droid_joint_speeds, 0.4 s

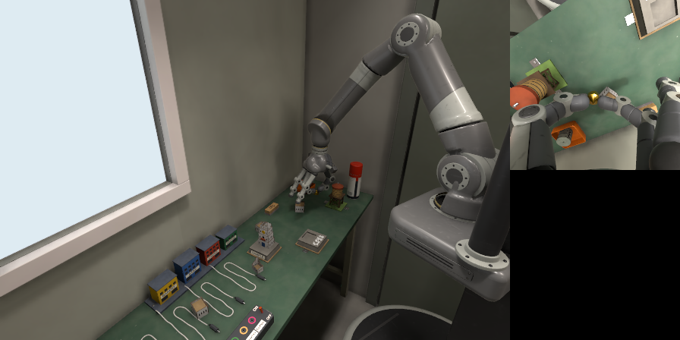R joints 8 31 20 115 -25 41 -73, 540 86 775, 1 3 -100, 10 99 3, 12, tips 0 -21 158, 30 104 172, 0 14 160, -30 99 175. Torso joints 646. Camera -240 778 1361, 80 -42 -42, -48 -87 -5

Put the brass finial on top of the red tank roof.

[0.33, -0.20, -0.06, 0.05, 0.14, 0.14, -0.12, 1.00, 0.000, 0.000, 0.000, 0.000, -0.016, 0.007, 0.000, 0.000, 0.000, 0.000, -0.010, 0.003, 0.000]
